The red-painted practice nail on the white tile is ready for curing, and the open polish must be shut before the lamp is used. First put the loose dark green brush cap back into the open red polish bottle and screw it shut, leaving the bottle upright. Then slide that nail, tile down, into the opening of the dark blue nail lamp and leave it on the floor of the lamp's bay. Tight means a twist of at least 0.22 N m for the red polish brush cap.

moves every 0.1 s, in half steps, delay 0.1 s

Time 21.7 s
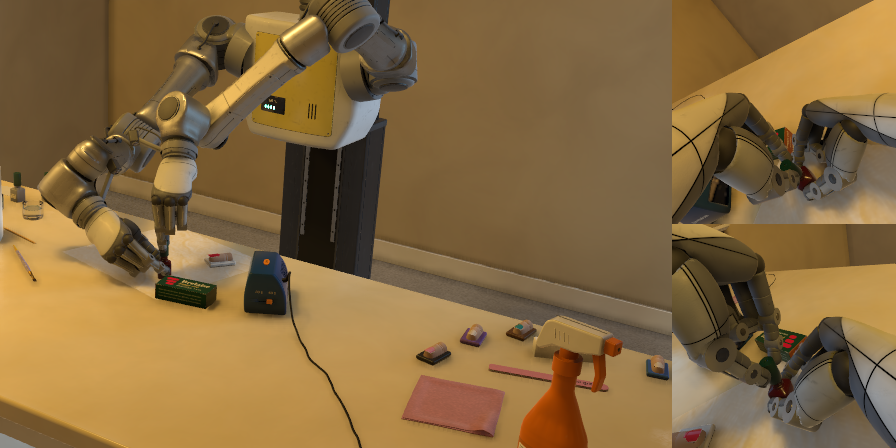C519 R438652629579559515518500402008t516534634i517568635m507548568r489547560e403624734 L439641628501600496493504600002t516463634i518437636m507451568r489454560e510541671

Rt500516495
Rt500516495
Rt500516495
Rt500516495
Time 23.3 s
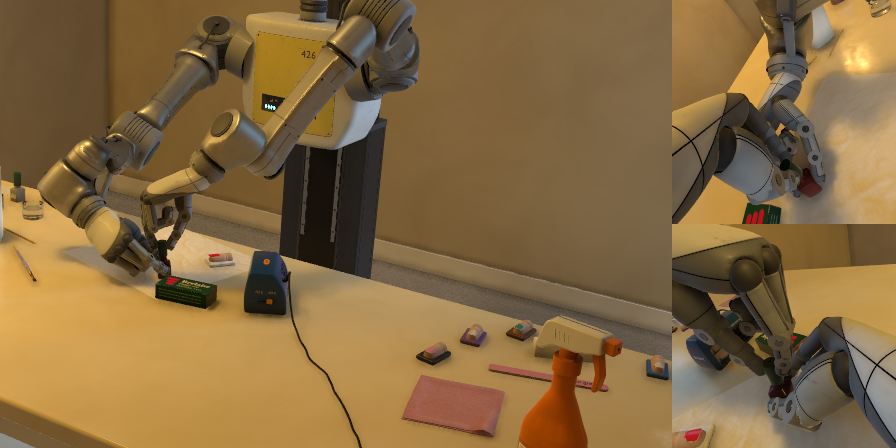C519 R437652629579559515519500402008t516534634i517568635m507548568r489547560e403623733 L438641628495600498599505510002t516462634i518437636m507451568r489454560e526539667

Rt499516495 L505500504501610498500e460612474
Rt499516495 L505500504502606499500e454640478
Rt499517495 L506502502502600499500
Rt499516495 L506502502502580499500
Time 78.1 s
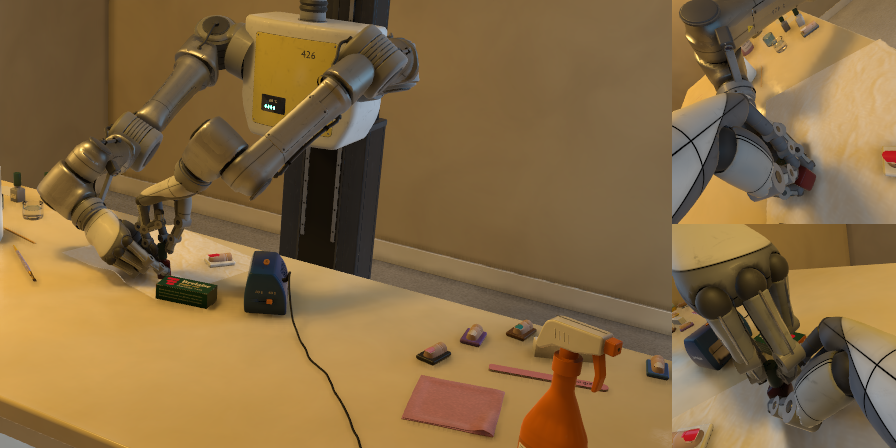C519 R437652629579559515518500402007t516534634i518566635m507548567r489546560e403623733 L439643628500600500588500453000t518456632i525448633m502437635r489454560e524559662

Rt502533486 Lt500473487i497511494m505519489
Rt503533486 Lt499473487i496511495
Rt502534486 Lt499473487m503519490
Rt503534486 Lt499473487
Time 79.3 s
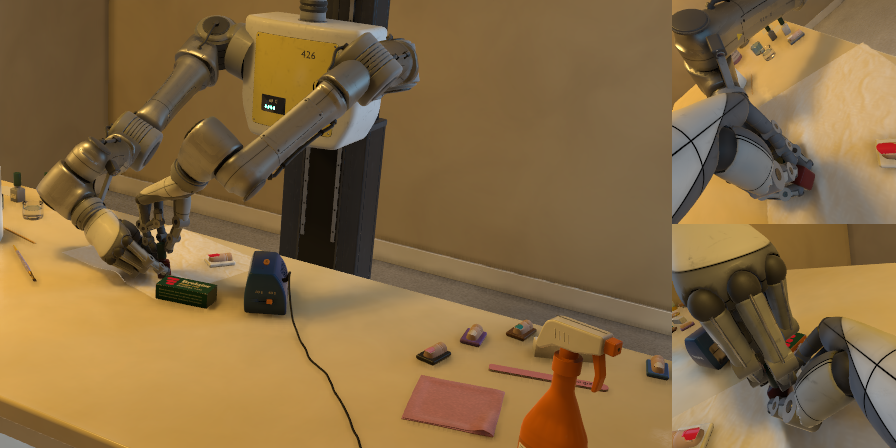C519 R437652629579559515519500402007t516534634i518566634m507548567r489546560e403623733 L439643629500600500584500446001t518454633i523443633m506432637r489454560e522563662

Rt503534486 Lt502484494i498493500m499515493
Rt503534486
Rt503534485
Rt503534485
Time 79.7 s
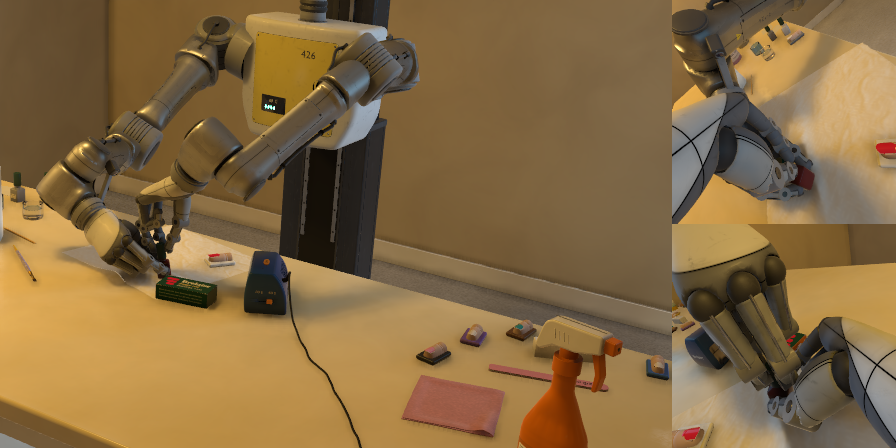C519 R437652629579559515519500402007t516534634i518566634m507548567r489546560e403623733 L439643629501600500584500446002t518453633i522439632m505431637r489454560e522563662

Rt503534485
Rt503534486
Rt503534486
Rt503534486 Lt502492497i501493502m500509497
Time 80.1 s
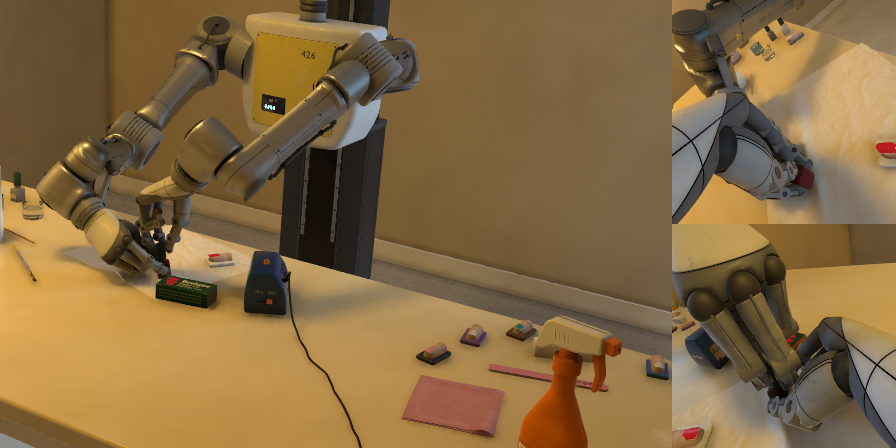C519 R437652629579559515519500402007t516534634i518566634m507548567r489546560e403623733 L439643629501600500584500446002t518453633i522438632m505431637r489454560e522563662

Rt503534485 Lt500499500i500499500m500501500
Rt503534485 Lt500501500m500499500
Rt503534485
Rt503534485 Lt500500499i500501499
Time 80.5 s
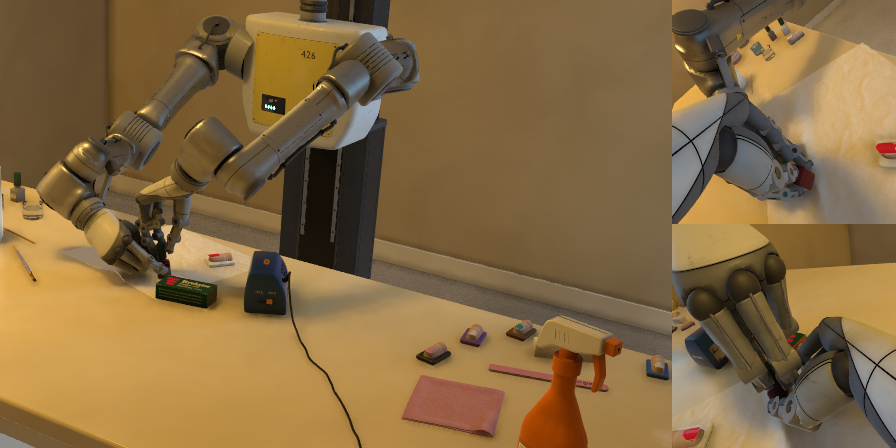C519 R437653629579559515519500402007t516534634i517566634m507548567r489546560e403623733 L439643629501600500584500446007t518456634i522436632m504430637r489454560e522563662

Rt503534485 Li500499500m500499500
Rt503534485 Lt500503500i499496501m500495500
Rt503534485 Lt498513500i501486502m501494499r500502505
Rt503534485 Lt497518501i503484503m502496499r500503507
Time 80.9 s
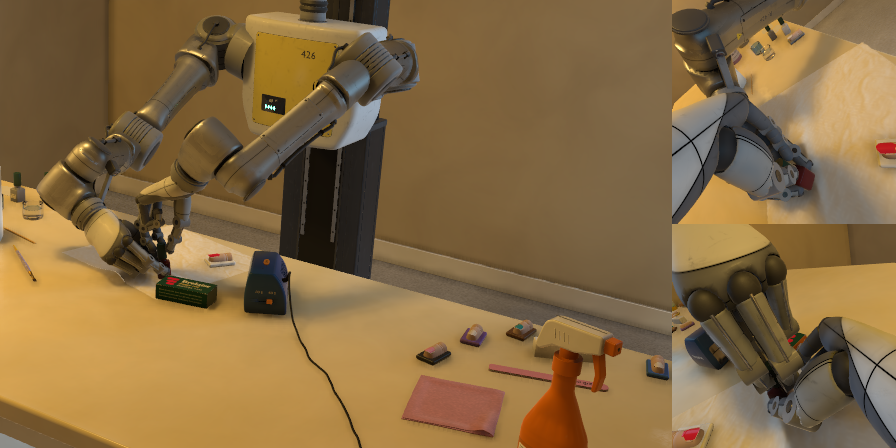C519 R437653629579559515519500402007t516534634i517566634m507548567r489546560e403623733 L439643629501600500584499446011t517458633i521434633m504427637r489454560e522563662

Rt503534485 Lt497518500i503489502m501499499r500502508
Rt503534485 Lt499507501i502497501m501500500r500501506
Rt503534485 Lt500500501i501501500m501500499r500500504
Rt503534485 Li501502500
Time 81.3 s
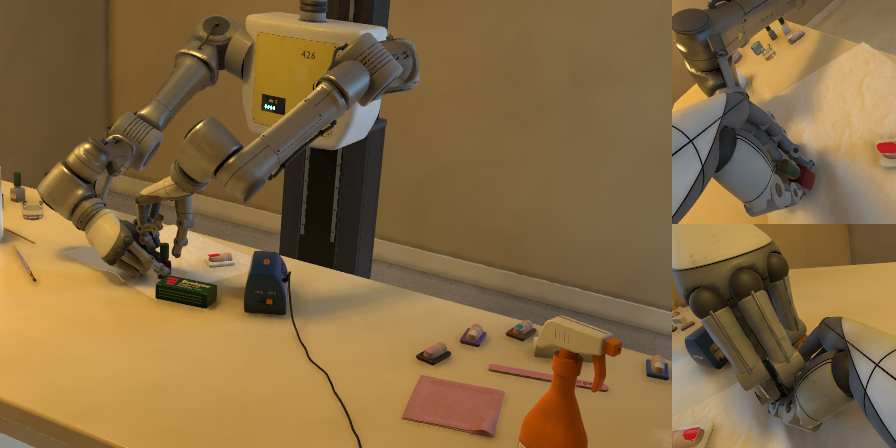C519 R438653629579559515519500402007t516534634i517566634m507548567r489546560e403623733 L439643629501600500584500446036t514475634i525421635m506426635r489457569e522563662

Rt503534485 Li501502500m501500500
Rt503534485 Li501502500r500500501
Rt503534485 Li500502500
Rt503534485 Li500503500
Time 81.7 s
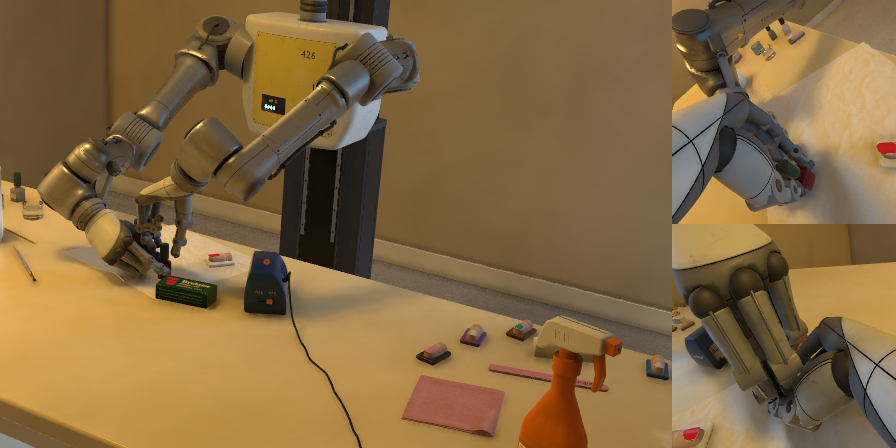C519 R438653629579559515519500402007t516534634i517566634m507548567r489546560e403623733 L439643629501600500584500446032t515473635i526423635m507426635r489457571e522563662

Rt503534485 Li500503500
Rt503534485
Rt503534485
Rt503534485
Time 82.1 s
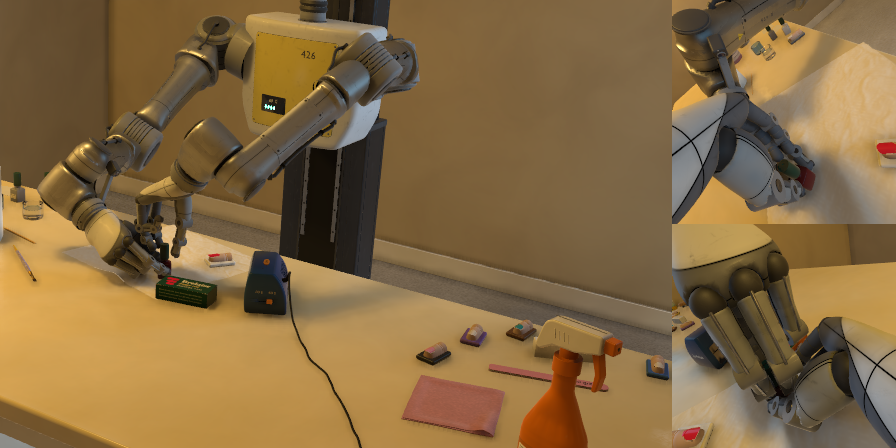C519 R438653629579559515519500402007t516534634i517566634m507548567r489546560e403623733 L439643629501600500584499446031t515473635i526426635m507426635r489457571e522563662

Rt503534485
Rt503534485 L499498502500492500500
Rt503534485 L501498504500476500500
Rt503534485 L501498504499462502500
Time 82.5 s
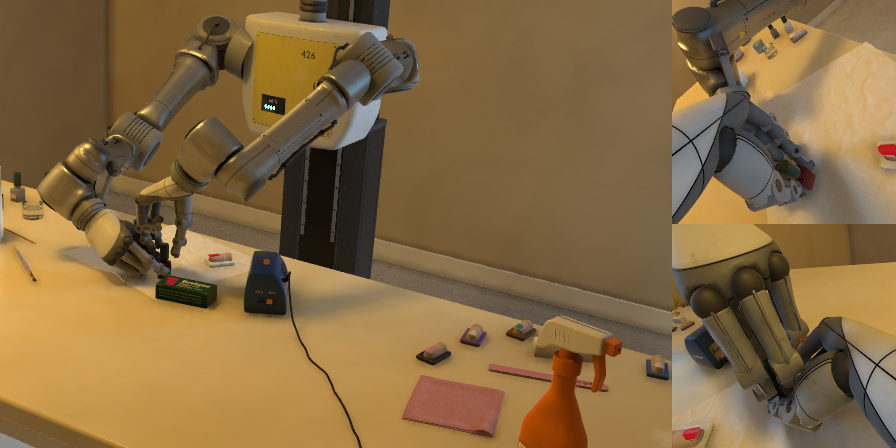C519 R438653629579559515519500402007t516534634i517566634m507548567r489546560e403623733 L439643629501600500586500450030t515473635i526426635m507426635r489457571e522563662

Rt503534485 L501498504499456502500m499499500
Rt503534485 L501498504500456500500
Rt504534485 L500496506500458500500
Rt504534485 L500498506500466500500
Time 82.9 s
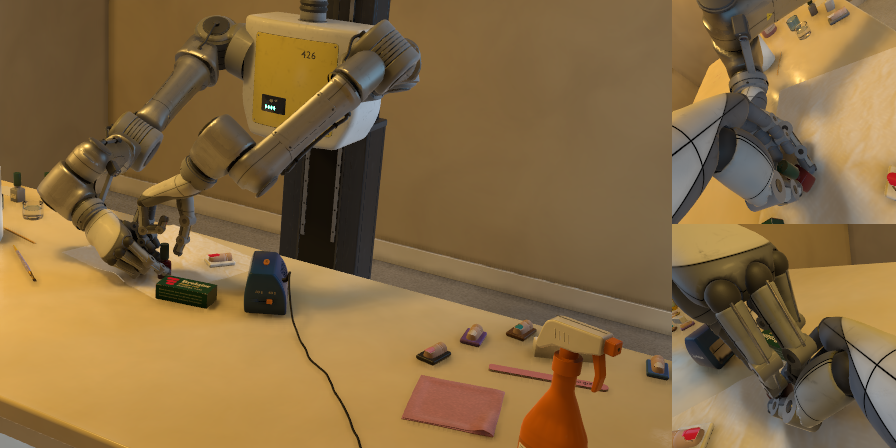C519 R438653629579559515519500402007t516534634i517566634m507548567r489546560e403623733 L439643629500600500598500478031t515473635i526426635m506426635r489457571e529557662

Rt504534485 L501496504500480500500m500501500
Rt504535485
Rt504534485
Rt504535485 L499500502
